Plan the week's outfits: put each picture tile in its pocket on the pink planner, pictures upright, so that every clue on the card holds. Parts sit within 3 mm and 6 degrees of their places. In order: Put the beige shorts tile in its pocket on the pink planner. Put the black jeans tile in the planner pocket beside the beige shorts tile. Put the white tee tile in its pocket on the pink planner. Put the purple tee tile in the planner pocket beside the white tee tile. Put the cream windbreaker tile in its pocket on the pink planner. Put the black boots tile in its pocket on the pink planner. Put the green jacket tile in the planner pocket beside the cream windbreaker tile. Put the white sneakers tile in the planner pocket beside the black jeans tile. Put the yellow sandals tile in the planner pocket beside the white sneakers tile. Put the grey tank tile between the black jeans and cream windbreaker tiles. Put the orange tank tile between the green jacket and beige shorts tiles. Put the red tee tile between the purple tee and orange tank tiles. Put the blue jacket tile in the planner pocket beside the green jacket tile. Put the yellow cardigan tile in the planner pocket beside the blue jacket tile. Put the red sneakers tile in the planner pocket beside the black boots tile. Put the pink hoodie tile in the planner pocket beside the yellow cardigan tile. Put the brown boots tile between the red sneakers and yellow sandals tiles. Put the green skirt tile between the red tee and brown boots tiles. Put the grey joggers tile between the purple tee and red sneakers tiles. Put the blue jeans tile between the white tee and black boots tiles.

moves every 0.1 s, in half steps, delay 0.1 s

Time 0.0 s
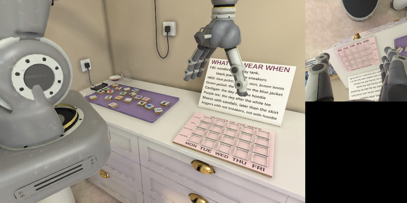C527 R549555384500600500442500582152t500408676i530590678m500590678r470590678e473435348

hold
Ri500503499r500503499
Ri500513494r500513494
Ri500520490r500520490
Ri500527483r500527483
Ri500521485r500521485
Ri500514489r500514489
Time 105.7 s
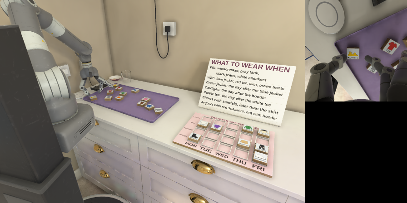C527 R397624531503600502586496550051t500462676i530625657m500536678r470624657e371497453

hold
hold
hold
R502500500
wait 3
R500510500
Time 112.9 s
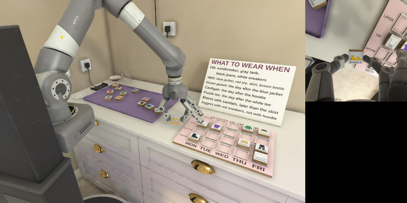C527 R531618429504600499597496476041t500466676i530616664m500530678r470614666e454489444

R602500420500516498500
R602500420498518498500
R602500420498518498500
R602502420501518496500e579554469
R602504420501516496500
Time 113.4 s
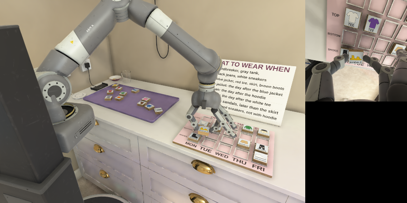C527 R559619407504600498592496461041t500466676i530616664m500530678r470614666e478503437

R599508424500516498500
R587514433500514498500
R570516446499512496500
R547514463499508496500
R527510479501504496500
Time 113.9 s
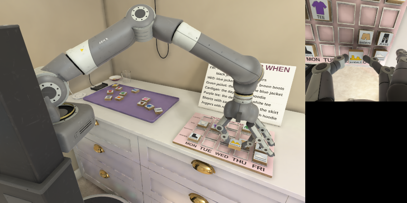C527 R582622388504600497586495449041t500466676i530616664m500530678r470614666e495518424

R514506493
hold
hold
R500498500
hold
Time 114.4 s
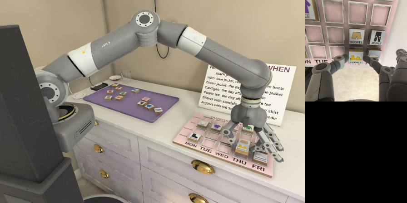C527 R585623387505600497585494448041t500466676i530616664m500530678r470614666e496519423

R500504500
R500510502
R500514502498502500500
R500514502
R498512502
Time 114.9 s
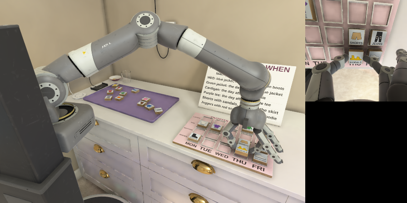C527 R585626387505600497584494447041t500466676i530616664m500530678r470614666e496521424

R498510500
R500508500
hold
R500502500
hold
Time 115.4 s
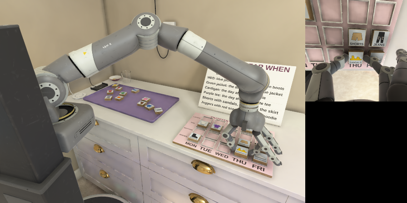C527 R585628387505600497585494447041t500466676i530616664m500530678r470614666e496521424

hold
hold
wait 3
R498500500
hold
hold
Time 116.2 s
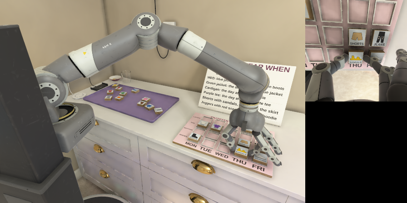C527 R585628387505600497585494447041t500466676i530616664m500530678r470614666e496521424

R500502500t500501500m500497499r500504497
Rm500499500r500502499
R500500500t500499500m500501500r500501500
R500498500t500497500m500502500r500499501
R500492500t500496500m500503500
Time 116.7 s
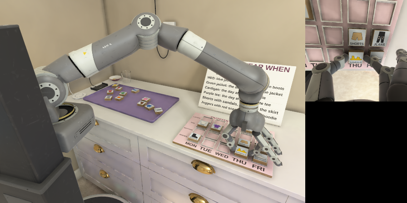C527 R585628387505600497585494447043t500465676i530616664m500532678r470615665e496521424

R498486502t500495500m500504500
R490478506500498500500t500497500i500502499m500504500r500502498
R480472514i500505496r500506495
R464472531502496500500i500506495r500508493
R446476547502494500500i500506495r500507494e458458540
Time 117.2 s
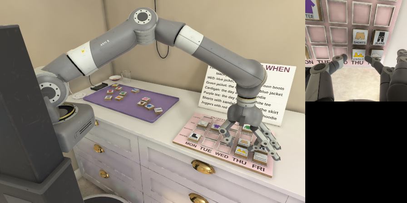C527 R580622390506600497586494449051t500462676i530620661m500536678r470619662e492515427

R426482563502494500500r500505496
R411486576502492500500i500503498
R404488581502492500500r500501499
R403492583502492500500
R405498583504492501500
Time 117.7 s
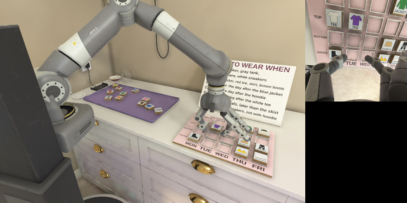C527 R554618413507600500589494455051t500462676i530624658m500536678r470624658e472499439

R405500583504490501500i500501499r500501499
R404500581504490501500e422462528
R403500583503492503500
R405500583502492502500i500502498
R406500581502490500500
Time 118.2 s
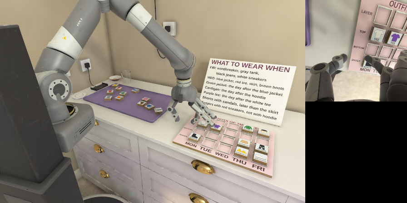C527 R528618436508600504593494463051t500462676i530623659m500536678r470625657e450487446

R403500583504490501500
R403500583504492501500
R406502581504492501500
R406502581504492501500
R406500581504490501500
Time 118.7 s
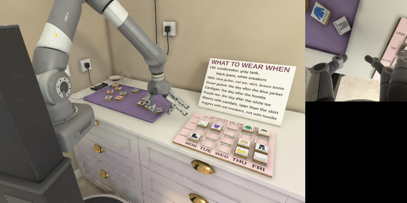C527 R504618456508599508595495470051t500462676i530623659m500536678r470625657e429480446

R406500581504490501500e430490501
R406500581504492501500
R404500581502492500500
R406500581504490501500
R405500583504490501500
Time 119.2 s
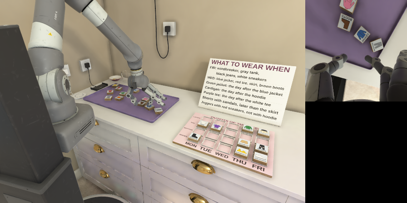C527 R478618479507599511597495478051t500462676i530623659m500536678r470625657e410478445

R405500583504492501500
R404500581504492501500
R406500581504490501500
R406500581504490501500
R405502583504490501500e443518506
